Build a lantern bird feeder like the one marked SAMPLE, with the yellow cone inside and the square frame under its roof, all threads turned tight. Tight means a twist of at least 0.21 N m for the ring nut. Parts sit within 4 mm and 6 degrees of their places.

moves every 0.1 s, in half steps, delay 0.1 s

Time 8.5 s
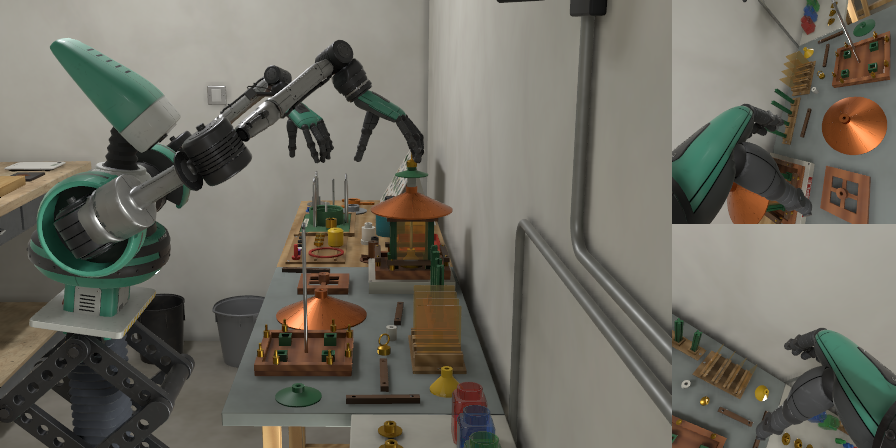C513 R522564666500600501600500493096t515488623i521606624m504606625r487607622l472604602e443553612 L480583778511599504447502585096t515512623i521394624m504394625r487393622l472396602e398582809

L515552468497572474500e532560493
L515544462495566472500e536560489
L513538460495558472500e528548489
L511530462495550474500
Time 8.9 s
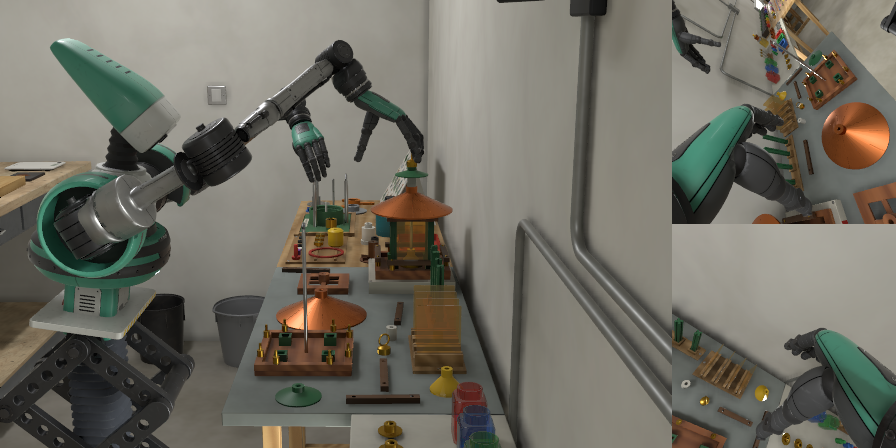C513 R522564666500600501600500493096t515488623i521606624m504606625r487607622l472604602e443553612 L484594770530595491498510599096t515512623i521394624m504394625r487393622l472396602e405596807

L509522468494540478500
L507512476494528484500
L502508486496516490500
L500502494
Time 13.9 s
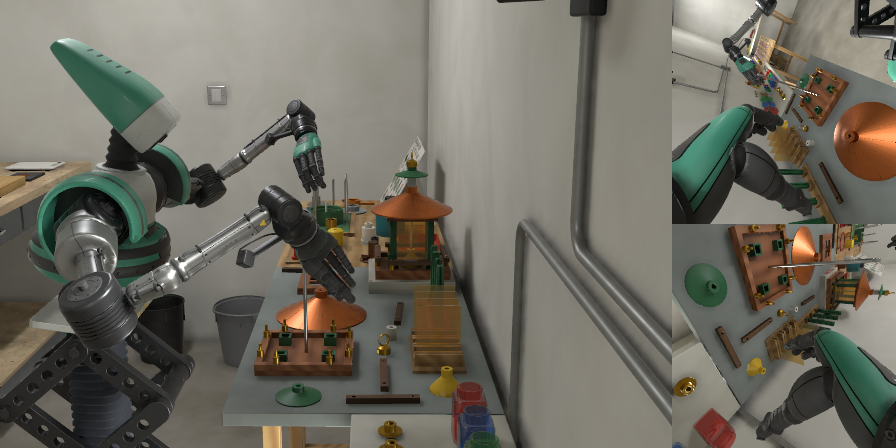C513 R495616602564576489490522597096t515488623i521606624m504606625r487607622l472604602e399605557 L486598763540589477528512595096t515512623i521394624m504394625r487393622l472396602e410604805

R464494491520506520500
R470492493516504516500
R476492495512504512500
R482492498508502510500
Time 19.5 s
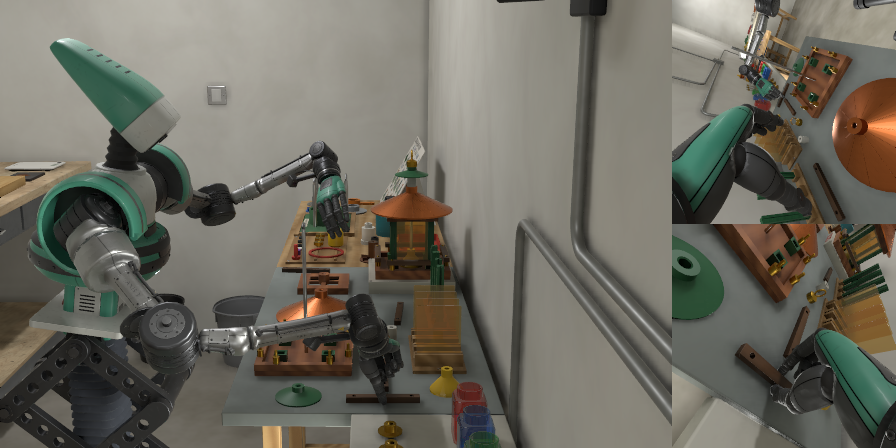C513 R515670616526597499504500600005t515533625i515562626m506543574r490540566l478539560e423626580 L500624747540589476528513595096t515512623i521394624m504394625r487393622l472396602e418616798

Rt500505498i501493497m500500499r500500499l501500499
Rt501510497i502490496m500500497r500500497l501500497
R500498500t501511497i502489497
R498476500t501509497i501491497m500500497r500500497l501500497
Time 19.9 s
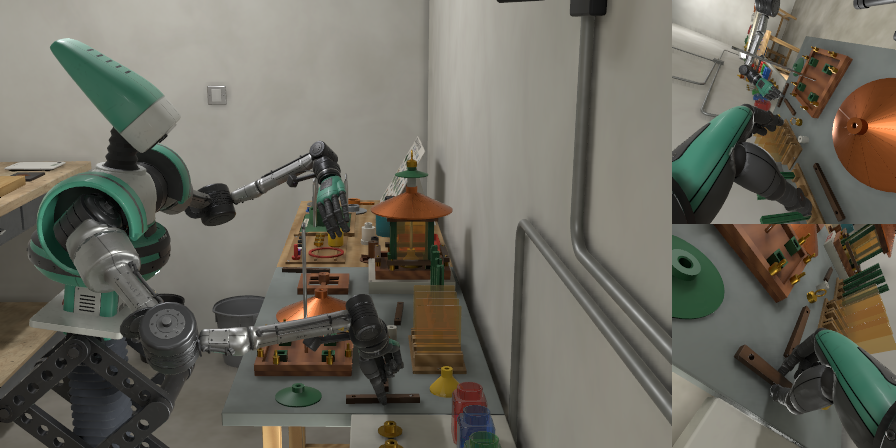C513 R515670616525597499504500600003t515533624i516560625m506544572r490540564l479539558e423626580 L500624746540589476528513595096t515512623i521394624m504394625r487393622l472396602e418616798

R496452504t501508498i501492498m500500497r500500497l501500498
R486440514t501505499i501495499m500500497r500500497l500500498e494482480
R473442525t501505499i501496499m500500497l500500498e487484476 Le498494504
R457454539m500500497r500501498l500501499
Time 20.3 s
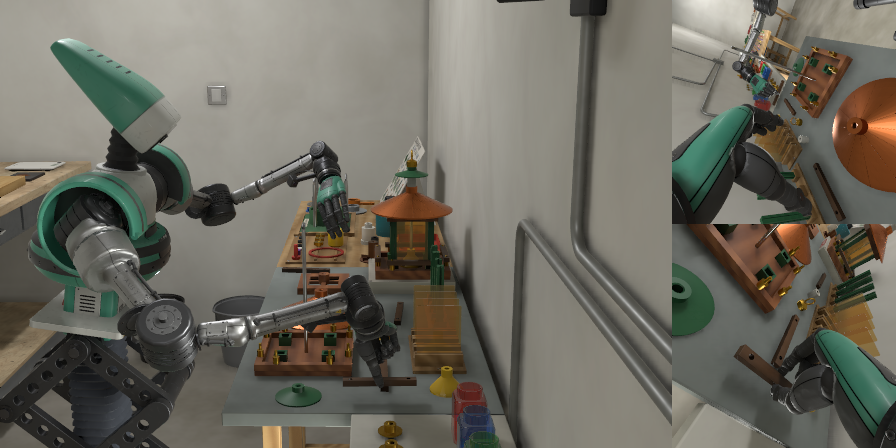C513 R512660618526597499504500600004t515533625i516560626m506544569r490540561l479539555e423624577 L500624746540589476528513595096t515512623i521394624m504394625r487393622l472396602e418616798

R443468551m500500499
R433482560502502500500
R429486564t501506498i501494498
R424488566t501507498i501493498m500500499r499501499l500500499
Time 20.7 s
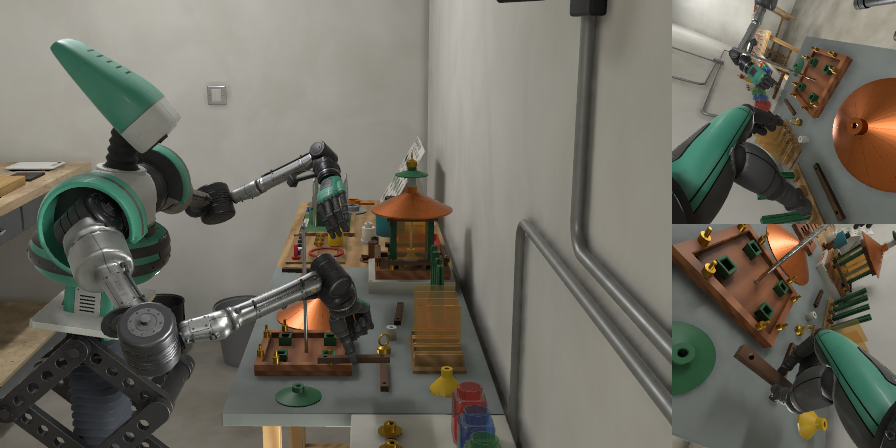C513 R499654629526597499505500600004t515533625i516560626m506544567r490541560l479540554e416624572 L500624746540589476528513595096t515512623i521394624m504394625r487393622l472396602e418615798

R426488566t501508497i501492497m500500498
R426488566500502502500t501509497i501491497m500500497r500501498l500501498
R429492562t501508498i501492498r500501498
R445506549t501507498i501494498m500501498
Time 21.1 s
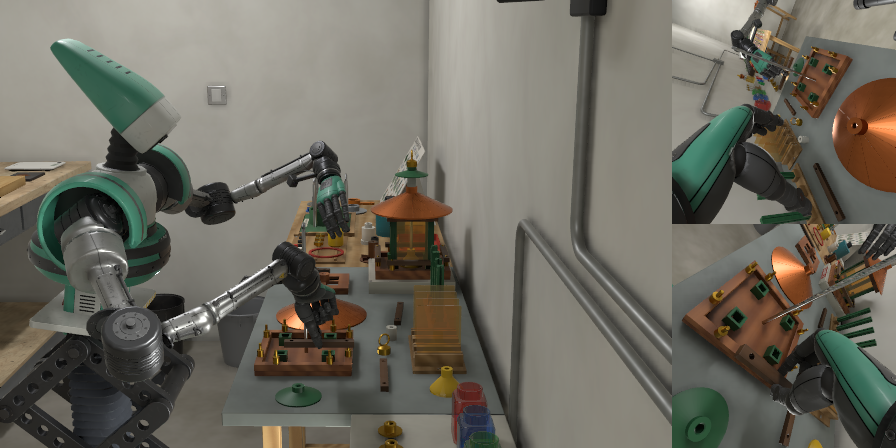C513 R483651643526597498506500600003t515533624i516560625m506544565r490542558l478541553e410624569 L500624746540589476528513595096t515512623i521394624m504394625r487393622l472396602e418615798

R465518531t500506499m500501500
R484514514t500505499i500495499m500500501
Ri500496499m500499502r500500501l500499501
Rt501505499m500499502r500499502l500499502
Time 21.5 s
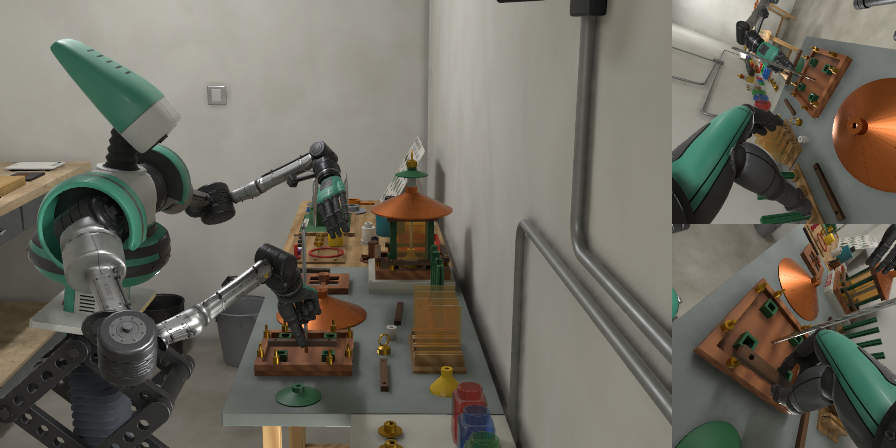C513 R476654649525597498506500600004t515533624i516561626m507545565r490542557l478541552e408626569 L500624746540589476528513595096t515512623i521394624m504394625r487393622l472396602e418615798

Rm500500502
R500500500t501504499r500500502
R500506498
R500514496502502498500
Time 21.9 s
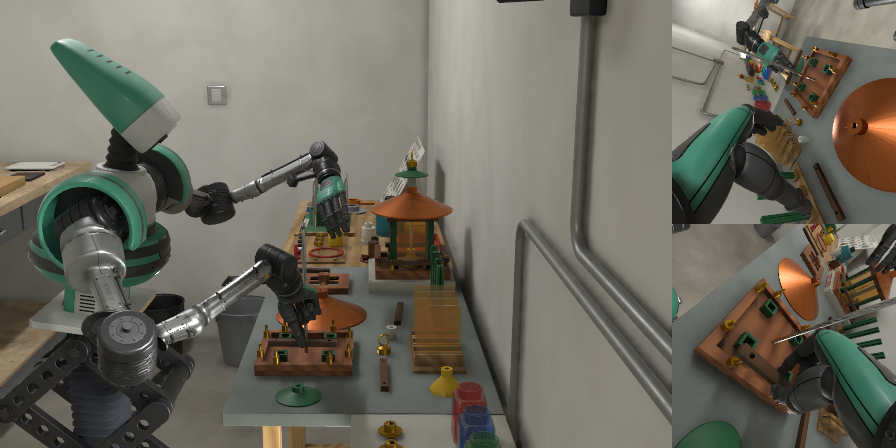C513 R476654649525597498506500600004t516533624i516561626m507544567r490542560l478540554e408626569 L500624746540589476528513595096t515512623i521394624m504394625r487393622l472396602e418615798

R500518498
R500516498
R500510500
hold
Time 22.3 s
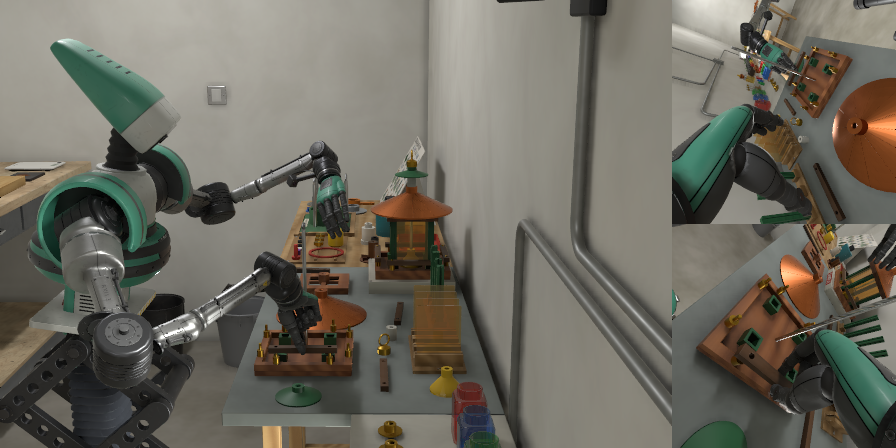C513 R477658649526597499507499600004t516533624i516561626m507544567r490542560l478540554e406626568 L500624746540589476528513595096t515512623i521394624m504394625r487393622l472396602e418615798

hold
hold
R500506500498500502500
R500514500498500504500t500503499i500496499
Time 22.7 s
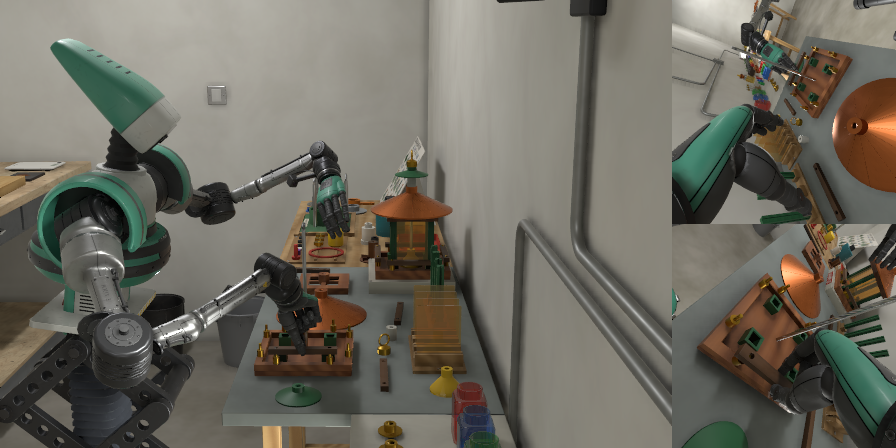C513 R477658649526597499507499600004t516533624i516561626m507544567r490542560l478540554e406626568 L500624746540589476528513595096t515512623i521394624m504394625r487393622l472396602e418615798

R500510500498500504500t500501500i500499500
Rt500499500i500501500
Rt500499500i500501500
Rt500498500i500502500
Rt501497500i500503500
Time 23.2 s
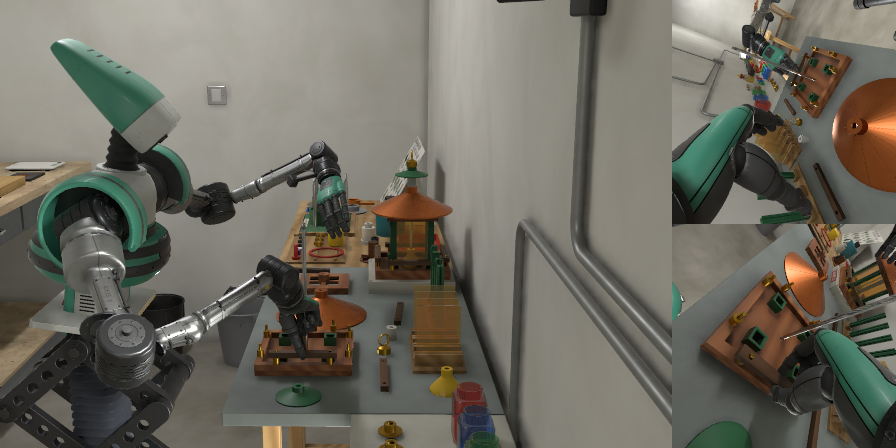C513 R476660649524597498507501600006t515532625i516562626m507544567r490542560l478540554e407627569 L500624747540589476528513595096t515512623i521394624m504394625r487393622l472396602e418615798

Rt500494500i499506500m500500501r500500501l500500501
Rt500493500i500508500m500499503r500500502l501499502
Ri500506500m500498504l501498503
Rm500499504r500500502l501499504
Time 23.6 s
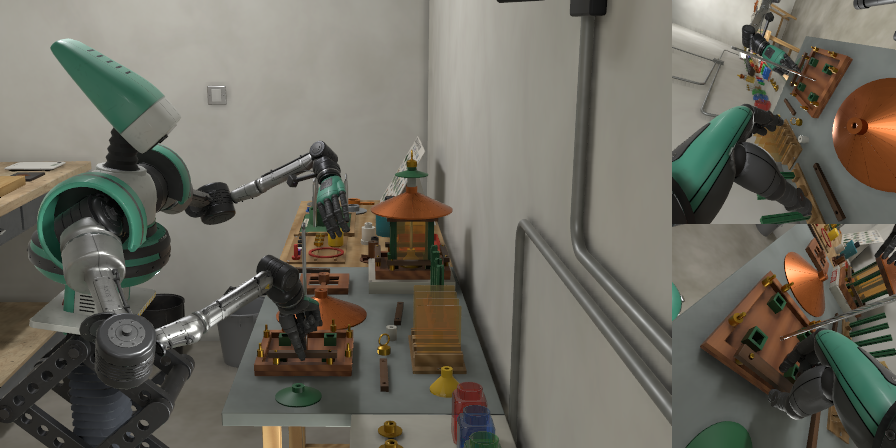C513 R476660649524597498507501600016t515525625i515569626m507544569r490542561l478540556e407627569 L500624746540589476528513595096t515512623i521394624m504394625r487393622l472396602e418615798

Rr500500502l500499502
Rm500500502r500500502l500500502
R500494500m500501502
R500470500r500499501
R506446498500502500500r500499501
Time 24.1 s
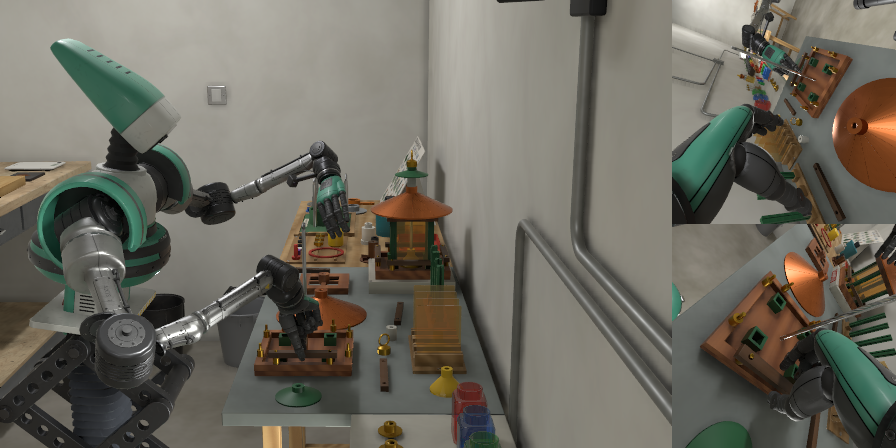C513 R477660649524597498507501600018t515524625i515571626m507543573r490542564l479539559e407627569 L500624746540589476528513595096t515512623i521394624m504394625r487393622l472396602e418615798

R528446493500512500500r500499501
R550460487500524500500r500499501
R564480481500532500500
R570498480500536500500
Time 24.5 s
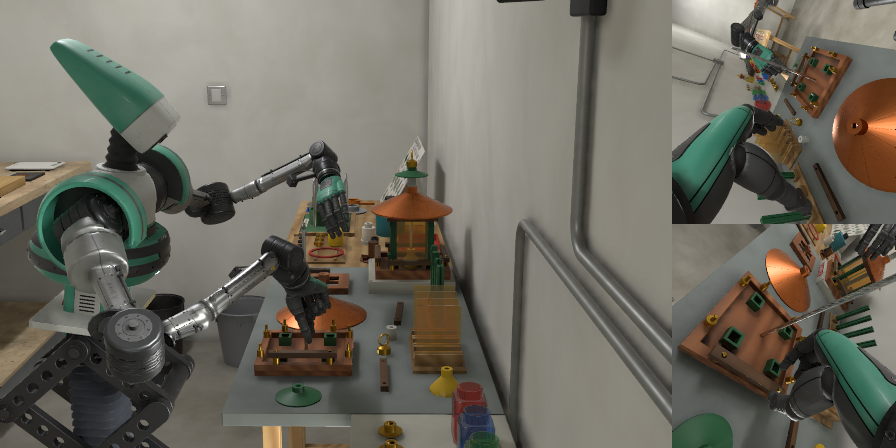C513 R482649647523597496516501599019t515524625i515571626m507544574r490540565l479539559e412625570 L500624747540589477528513595096t515512623i521394624m504394625r487393622l472396602e418615798

R568506482500538498500
R564506483500538498500
R558506485500538498500
R556504487498538498500
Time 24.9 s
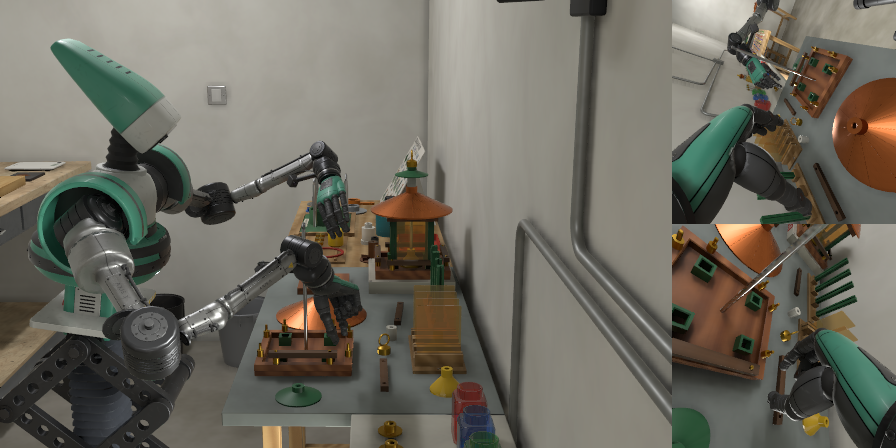C513 R497650643521597490543500590019t515524625i515571626m507544574r490540566l479539559e417626575 L500624746540589477528513595096t515512623i521394624m504394625r487393622l472396602e418615798

R552504489498538498500
R546506491500538498500
R542506495500538498500
R538504497498538498500i500499500
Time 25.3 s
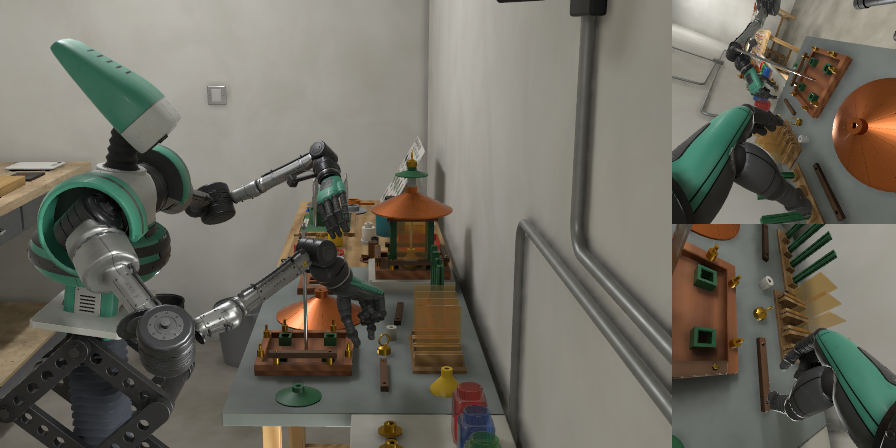C513 R509651640517597484567500574019t515524625i515571626m507544574r490540566l479539559e422627580 L500624747540589477528513595096t515512623i521394624m504394625r487393622l472396602e418615798

R534502499498538498500
R528502501500538498500
R524502503500538498500
R520502502498538500500t500501500
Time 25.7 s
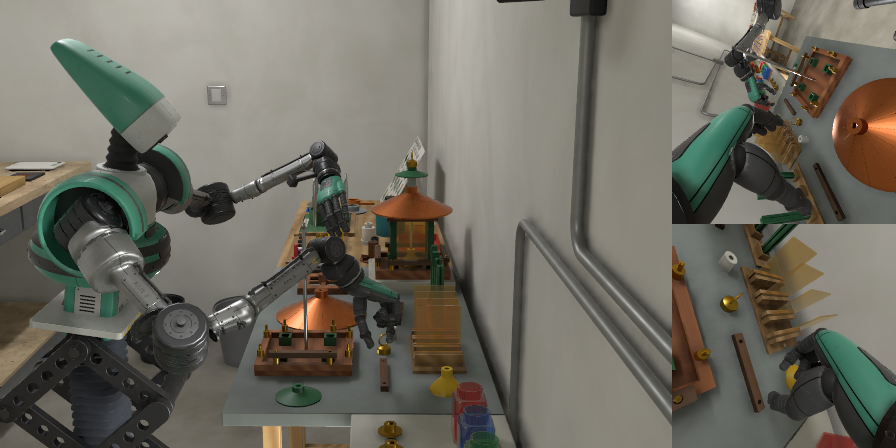C513 R516652640512597479585500552018t515524625i516570626m507544574r490540566l479539559e427628586 L500624747540589477528513595096t515512623i521394624m504394625r487393622l472396602e418615798

R514502504498538500500
R510502508498538498500i500499500e519498526
R506502510500538498500
R502500512500536500500
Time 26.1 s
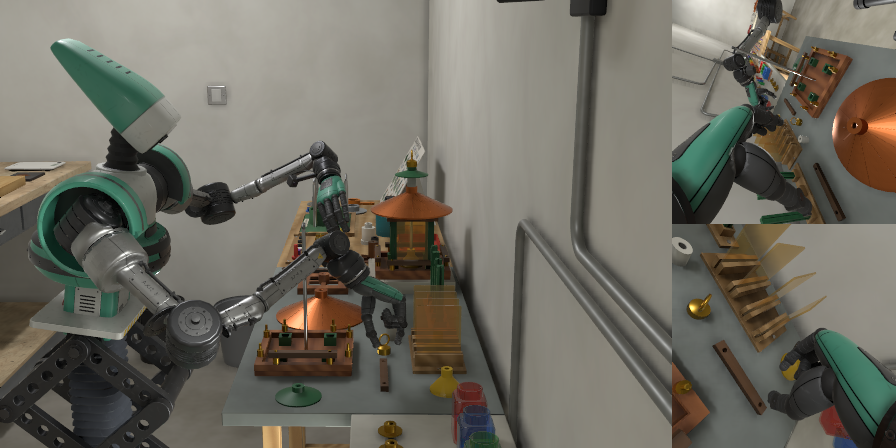C513 R519652641506597476597500525017t515524625i516570626m507544574r490540566l479539559e432629592 L500624747540589477528513595096t515512623i521394624m504394625r487393622l472396602e418615798

R496504514498536500500
R494510516498536500500
R494532510500524500500
R498548504
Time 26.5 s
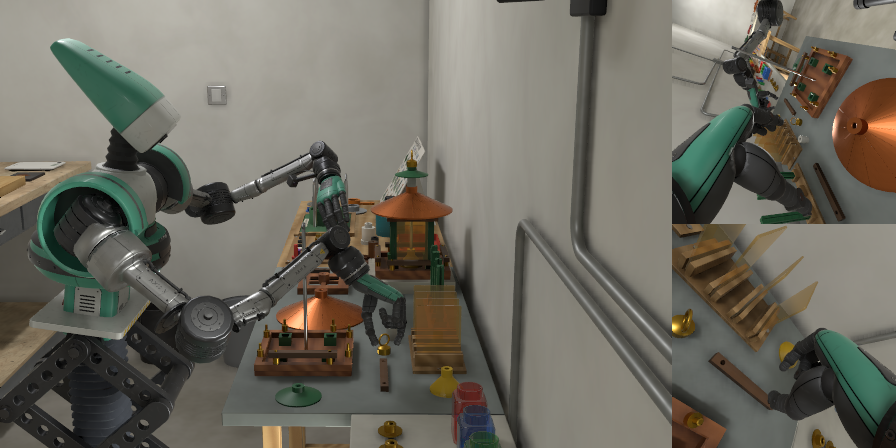C513 R519654643499597475600500497017t515525625i516569626m507544574r490540566l479539559e435630600 L500624747540589477528513595096t515512623i521394624m504394625r487393622l472396602e418615798

R498536500
hold
hold
hold
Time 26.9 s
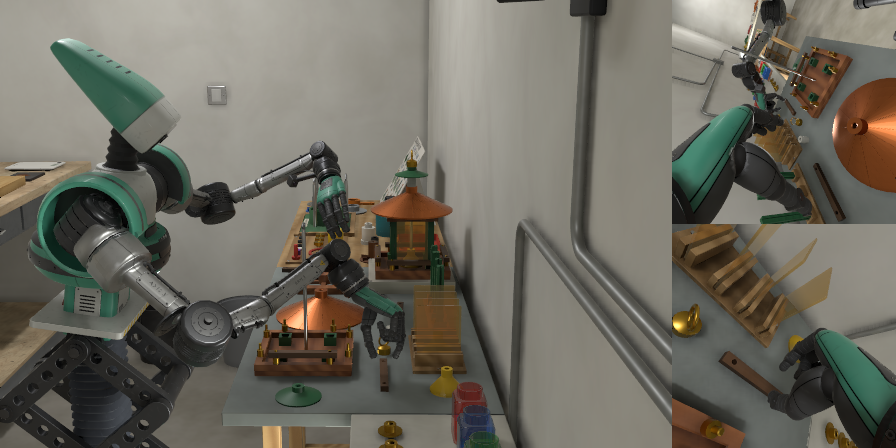C513 R518660644498597475600500493017t515525625i516569626m507544574r490540566l479539559e434632601 L500624746540589476528513595096t515512623i521394624m504394625r487393622l472396602e418615798

R500500500
R500504500
R500520500
R500538500498502500500
R498546500
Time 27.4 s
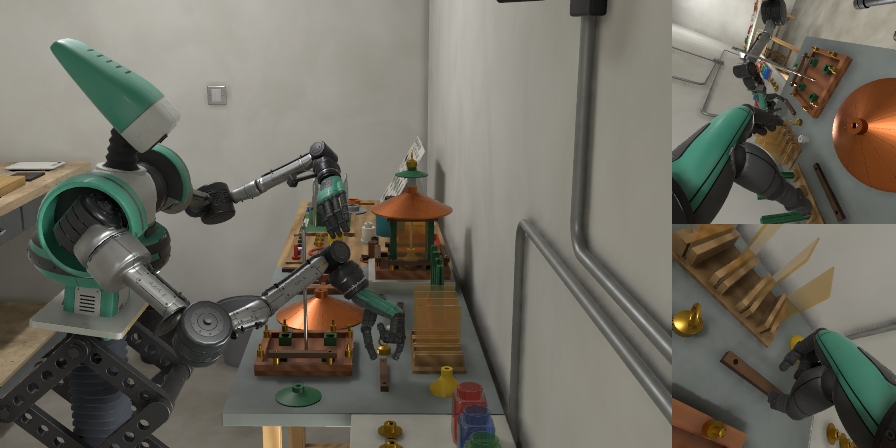C513 R519662644498597475600500494017t515525625i516569626m507544574r490540566l479539559e433633601 L500624746540589476528513595096t515512623i521394624m504394625r487393622l472396602e418615798

R500540500
R500522500
hold
R498502500
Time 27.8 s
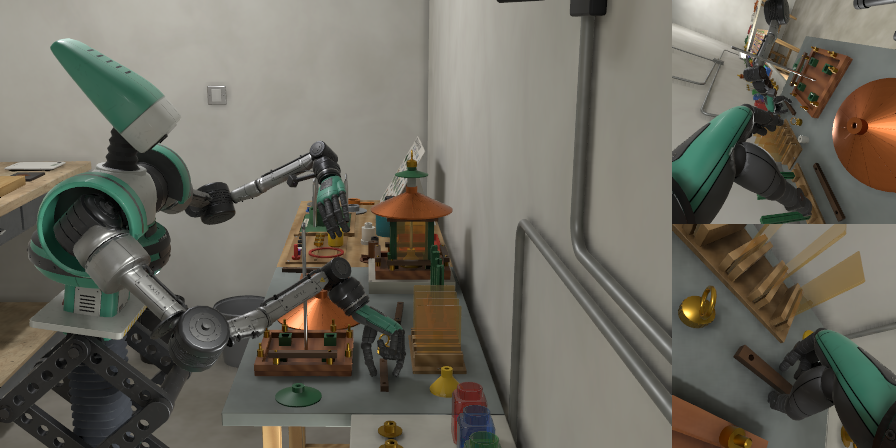C513 R519670644498597474600500493017t515525625i516569626m507544574r490540566l479539559e432635602 L500624747540589476528513595096t515512623i521394624m504394625r487393622l472396602e418615798

Rt500503500i500496500
Rt500505500i500493500
Rt500505500
Rt500505500i501492499
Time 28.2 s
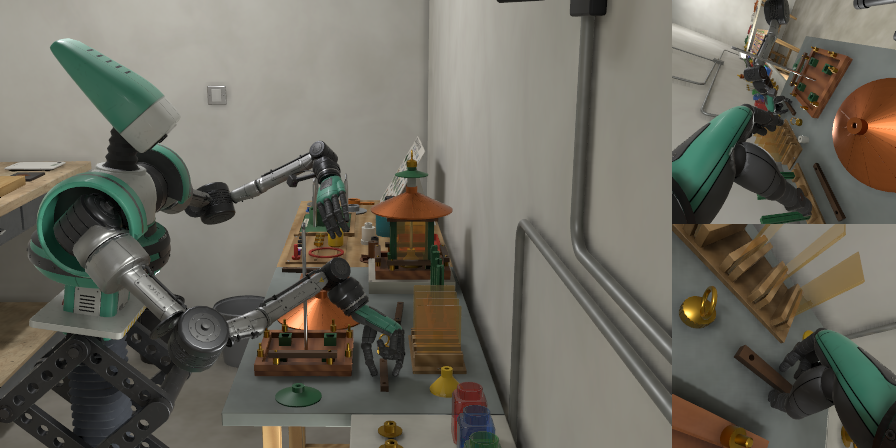C513 R519670644498597474600500493014t515527625i515568626m507544574r490540566l479539559e432635602 L500624747540589476528513595096t515512623i521394624m504394625r487393622l472396602e418615798

Rt500505500i501491499
Rt500505500
Rt500505500i501494500
Rt500504499i500496499
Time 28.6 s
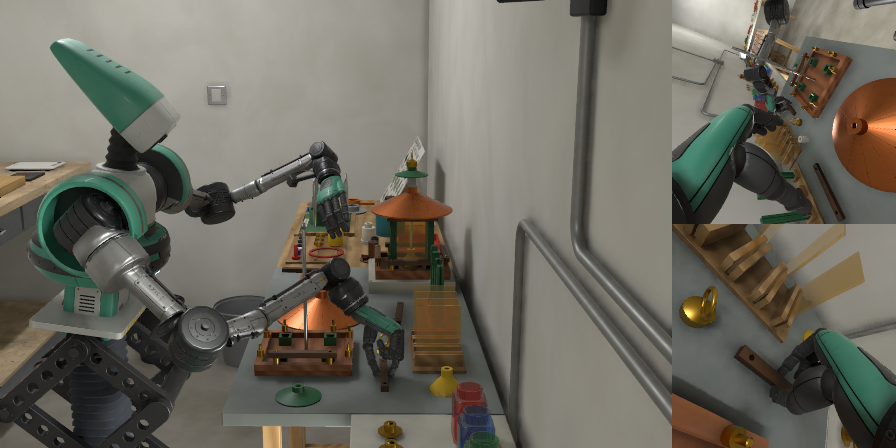C513 R518670644498597474600500493005t515531625i516560626m507544574r490540566l479539559e432635602 L500624747540589476528513595096t515512623i521394624m504394625r487393622l472396602e418615798

Rt500508497i501492497m500500498r500501498l500501498
Rt501511496i502490496m500500497r500500497l501500497
R500498498m500500497r500500497l501501497
R500476500t501511497i502488496m500500497r500500497l501501498
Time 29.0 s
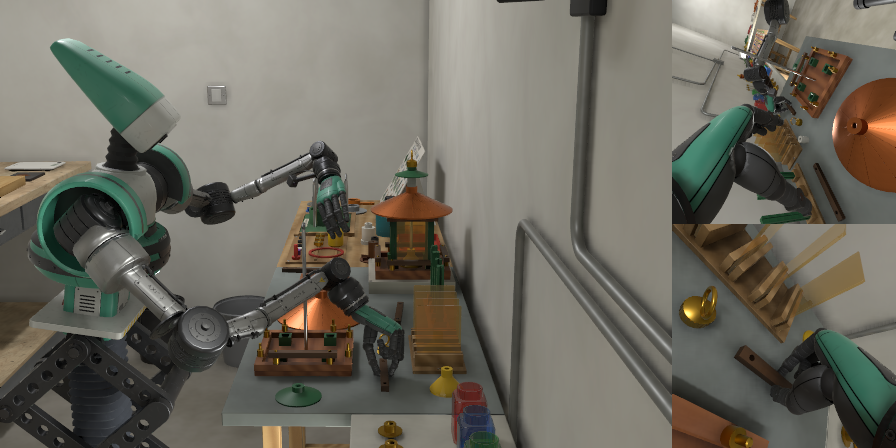C513 R518670644498597474600500493004t515533624i516559626m507544572r490541564l479539558e432635602 L500624747540589476528513595096t515512623i521394624m504394625r487393622l472396602e418615798

R500450500t501509498i501490497m500500497r500500497l501501498
R500430500t501506499i501493498m500500497r500500497l500500498e516476492
R498424500t501506499i501494499m500500497r500501498l500500498e518472492
R496422500
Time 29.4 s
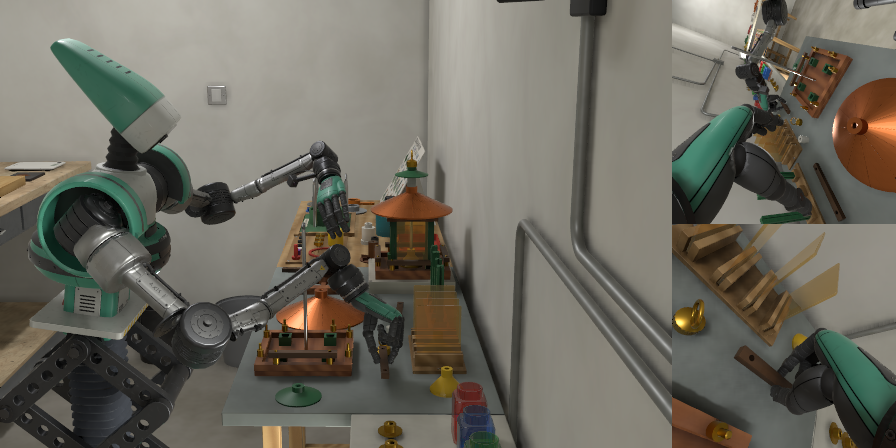C513 R518661644498597474600500493004t515532625i516559626m507544568r490540560l479540555e434633601 L500624747540589476528513595096t515512623i521394624m504394625r487393622l472396602e418615798

R496420500
R494420500l500500501
R492422500
R490424500500500500500
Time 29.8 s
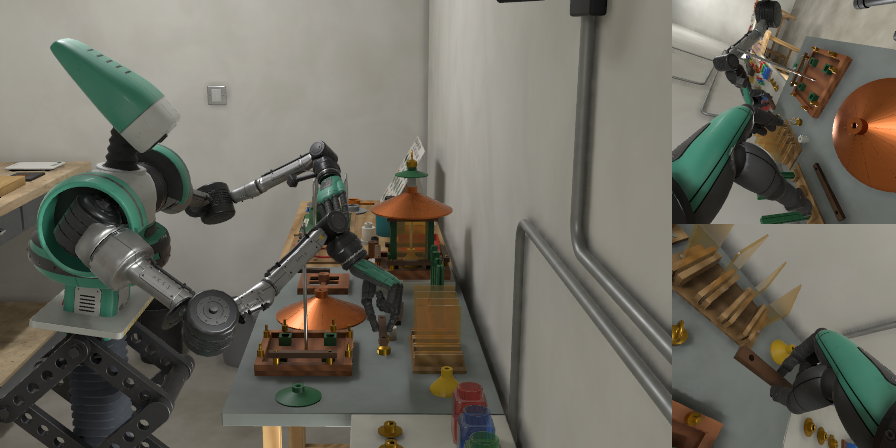C513 R517644644498597474600500493004t515532625i516559626m507544567r490541559l479540554e438627601 L500624747540589477528513595096t515512623i521394624m504394625r487393622l472396602e418615798

R484424498m500500501r500500501
R474428497
R460432495
R438442495e500482478
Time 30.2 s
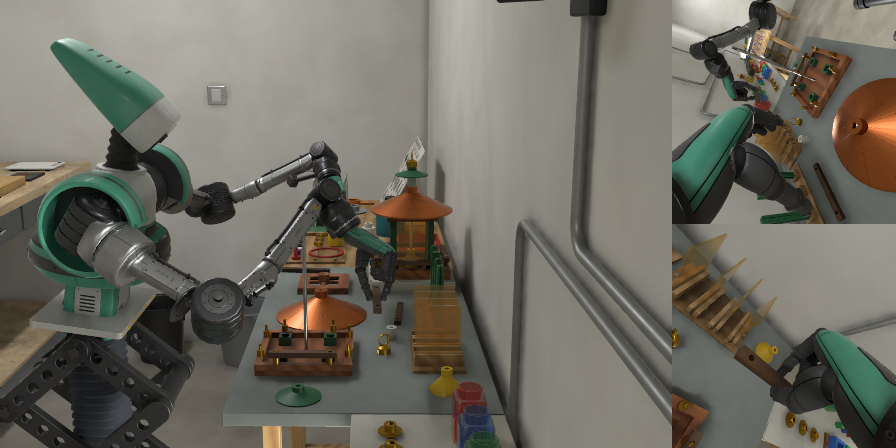C513 R514628644498597474600500493004t515532625i516559626m507544567r490541560l479540555e441622601 L500624747540589476528513595096t515512623i521394624m504394625r487393622l472396602e418615798

R418450496500500500500e495448440
R406458500t501507498i501492497r499500499e490408414
R400466502t501509498i501491497m500500499r499501498l500501499e486392418
R398478512t501510497i501491497m500500498l500501498e483400440
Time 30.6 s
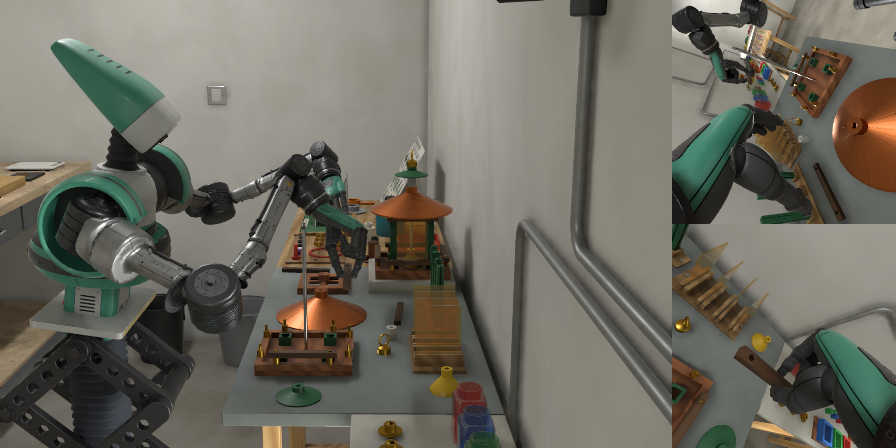C513 R497616643500597474600498493004t515532625i516559626m507544567r490541560l479540555e440610590 L500624747540589476528513595096t515512623i521394624m504394625r487393622l472396602e418615798

R401488522502500504500t501511497i501490497m500500497r500501498e487412462
R405502536t501512496i501489496r500501498l500501498e494424482
R411518546i502489496m500501498r500501498e508440508
R423532556t501511497m500501498e519454524
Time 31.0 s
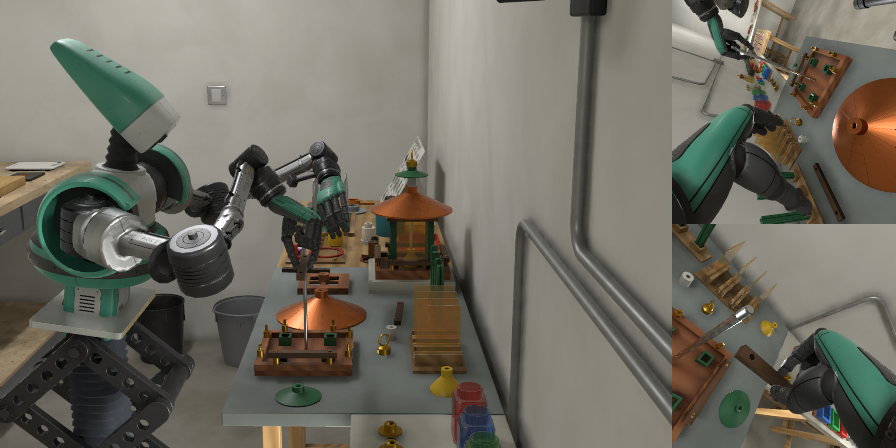C513 R476614647499597474600499494004t515533625i516559626m507544565r490542558l478541552e438591580 L500624746540589476528513595096t515512623i521394624m504394625r487393622l472396602e418615798

R433548562e529466545
R446558569e535466557
R460566571e536462569
R470570569e532458577
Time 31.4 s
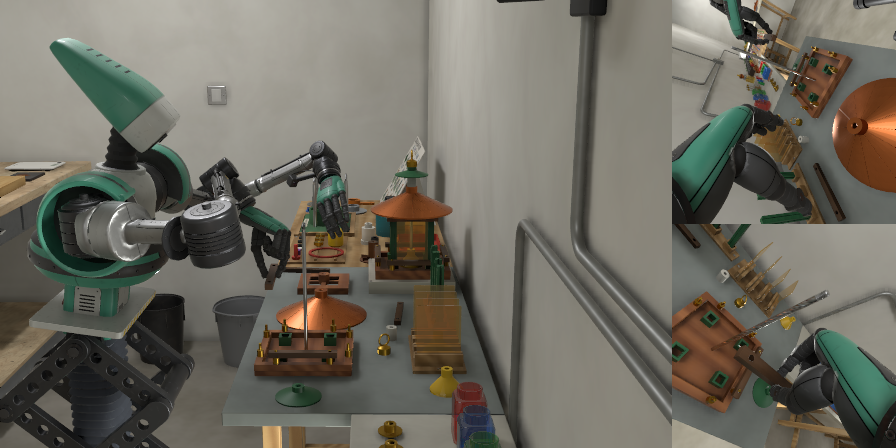C513 R461623660499597474600499493004t515533625i516559626m507545563r490543557l478542552e443582589 L500624746540589477528513595096t515512623i521394624m504394625r487393622l472396602e418615798

R479576562e526460577
R487586540e517468562
R494594518e513502542
R500580506
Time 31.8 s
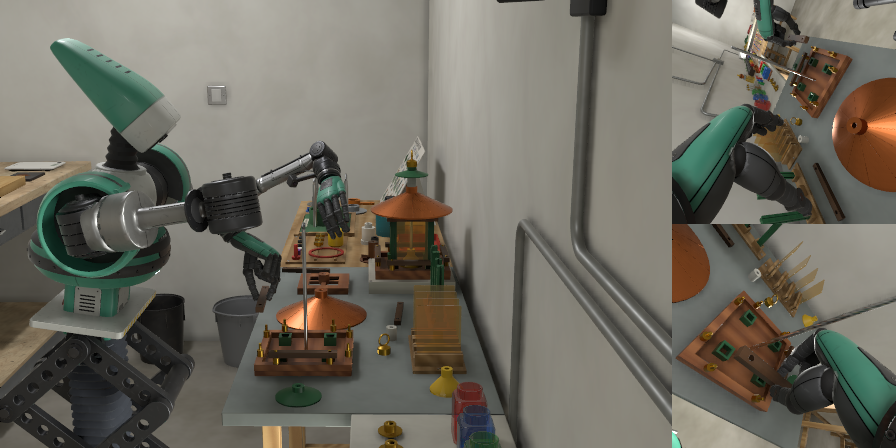C513 R456641673498596473600500493004t515533625i516559626m507545563r490543557l478542552e449574606 L500624747540589477528513595096t515512623i521394624m504394625r487393622l472396602e418615798

R500562500
R498534500
Rt501510497i501491497r500500499l501500499
Rt501507498i500494498l501500500
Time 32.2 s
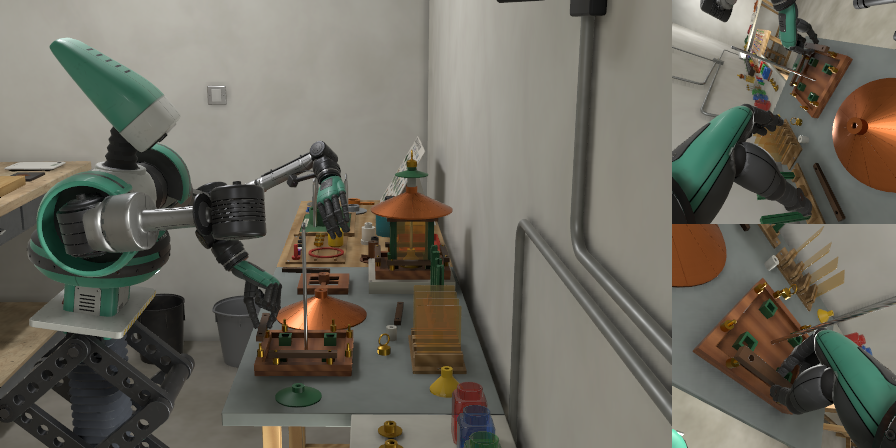C513 R456654673498597474600500493004t515533625i516559626m507545563r490543557l478542552e451580609 L500624746540589477528513595096t515512623i521394624m504394625r487393622l472396602e418615798

Rt501506499i500495499m500499502r500499501l501499501
Rm500499503r500499503l501499502
Ri501494498m499499503l500499502
R500502498i501493498m499500503r500500502l500499502
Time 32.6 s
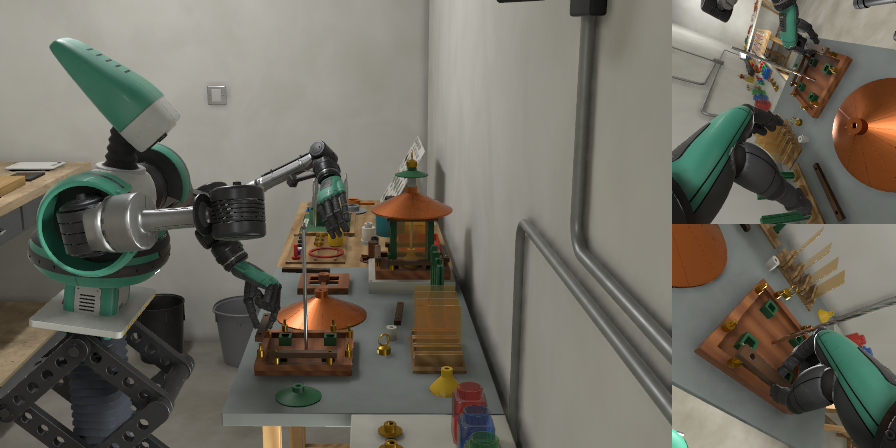C513 R456654674498597474600500493004t515533625i515560626m507544565r490542557l479541552e451580609 L500624747540589476528513595096t515512623i521394624m504394625r487393622l472396602e418615798

R500504498500500498500
R500508498
R498512498500500498500
R498514500
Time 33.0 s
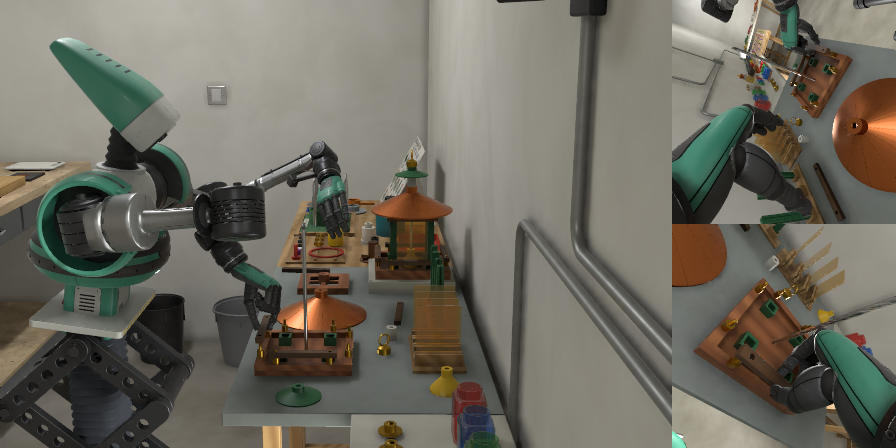C513 R456655673499597474600499493004t516532625i516559626m506544567r490542559l478540554e451580609 L500624747540589476528513595096t515512623i521394624m504394625r487393622l472396602e418615798

R500512500
R500508500
R500504500
hold
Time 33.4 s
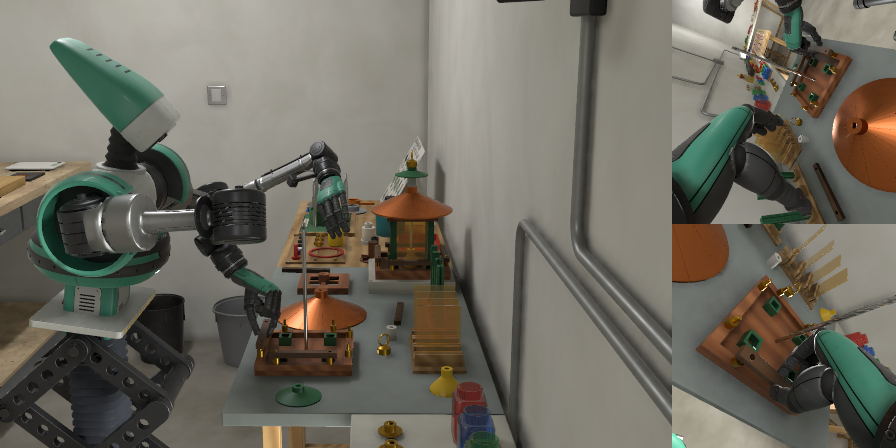C513 R456658673499597474600499493004t516532625i516559626m506544567r490542559l478540554e451582610 L500624747540589476528513595096t515512623i521394624m504394625r487393622l472396602e418615798

hold
hold
Li499500500m500507500r500502500
Li497500500m500533494r500520501l501508504
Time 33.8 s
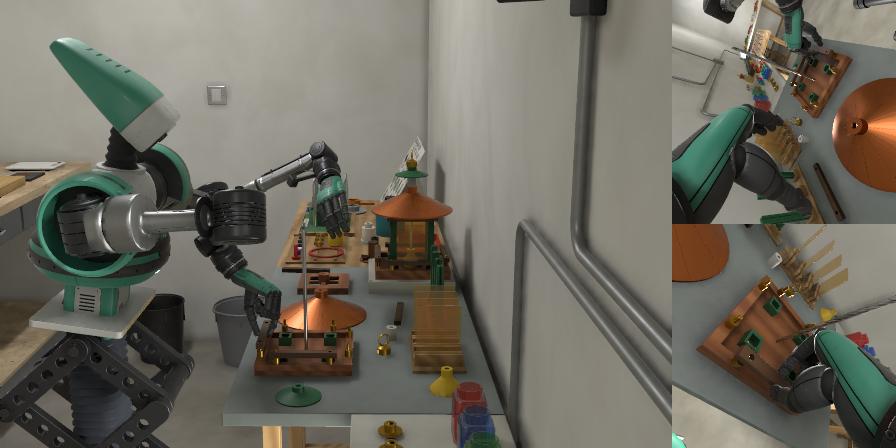C513 R456658673499597474600499493004t516532625i516559626m506544567r490542559l478540554e451582610 L500624747540589476528513595096t515512623i521394624m504394625r487393622l472396602e418615798

Li495500500m501555473r501551487l503537506
Li495500500m502550457r502562457l507561486
Lm502527461r502541448l506553460
Lr502515463l504526456
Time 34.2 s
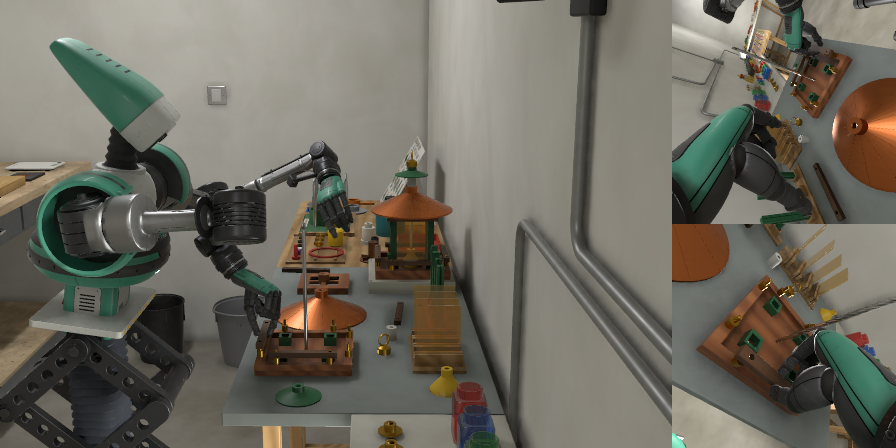C513 R456658673499597474600499493004t516532625i516559626m506544567r490542559l478540554e451582610 L500624747540589476528513595073t515512623i516395624m505453591r489455594l476449600e418615798

Lm500503492r501501487l500503474
Lm500501495l500500492
Lm500500496r500499496l501500495
hold
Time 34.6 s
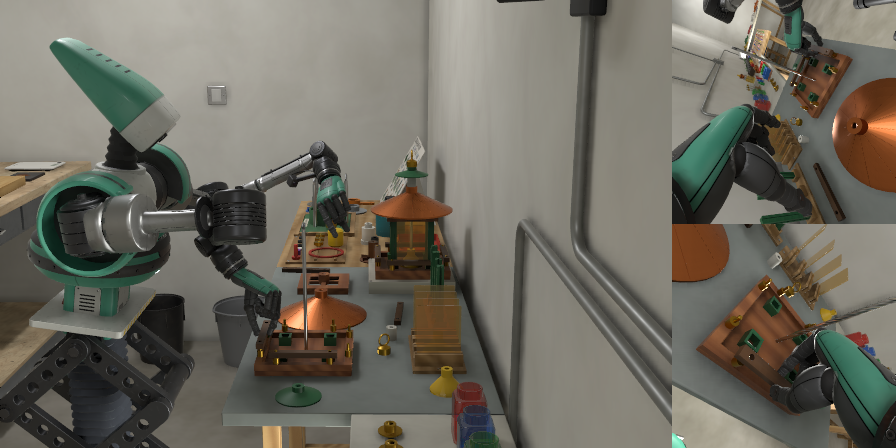C513 R456658673499597474600499493004t516532625i516559626m506544567r490542559l478540554e451582610 L500624747540589476528513595072t515512623i515395624m506457576r490460570l479461563e418615798

Lr500500498l500500498
Lr500500499l500500499
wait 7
Rt500506498r500500501
hold
hold
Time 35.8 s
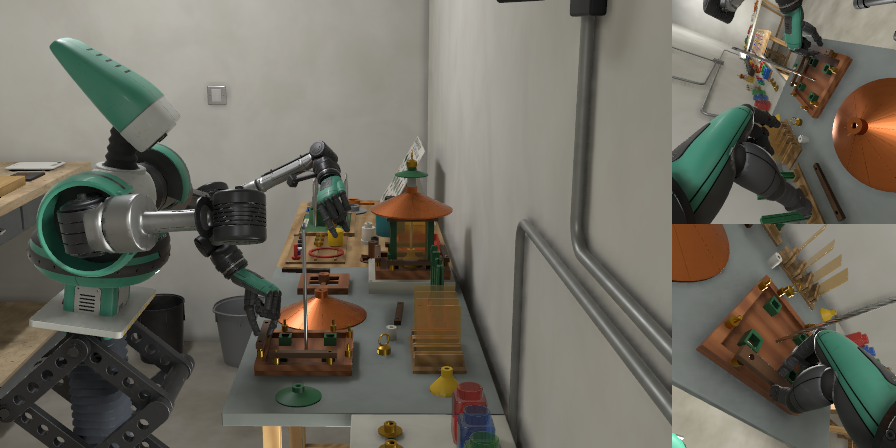C513 R456658673499597474600499493004t515532625i516559626m506544567r490542560l478540554e451582610 L500624747540589476528513595072t515512623i515395624m506456574r490460566l479461560e418615798

hold
hold
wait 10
L498502504i500502501
R500508500498500500500 L491510524t500494502i500512502
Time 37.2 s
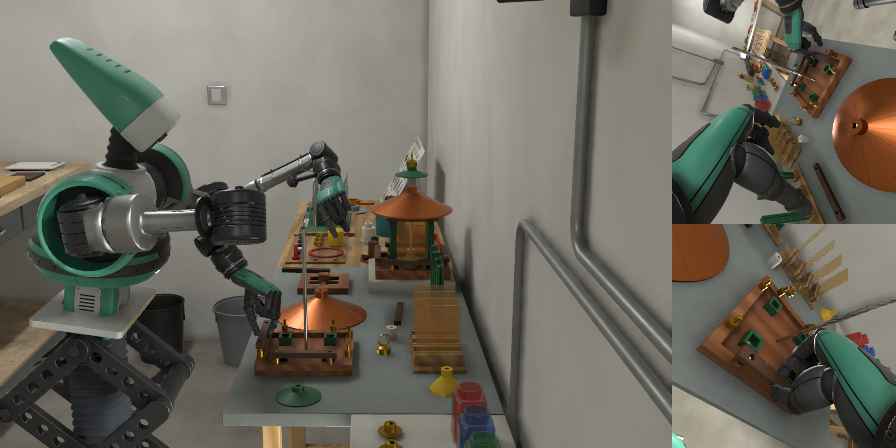C513 R456658673499597474600499493004t515532625i516559626m506544567r490542560l478540554e451582610 L500624747540589476528513595072t515512623i515395624m506456574r490460566l479461560e418615798

R500514500t500504499i501495499 L485520550502498498500t500489501i500517501
R500510502t500502500i500499500 L478530574504496498500t500489501i500514500
Rt500499500i500501500 L474536587504496498500t500489500i500510500
R500500500500498500500t500499500i500501500 L474538593504498498500t500489500i500511500
